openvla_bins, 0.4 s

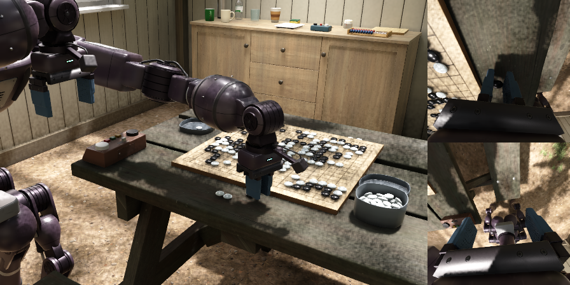R -294 -79 855, -1 92 38, -54 32 -78, 94. L 102 108 985, -2 93 38, -79 22 -58, 20. Camera 512, 1 -92 -38

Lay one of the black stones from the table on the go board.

128 128 128 128 128 128 255 130 113 139 128 128 128 45
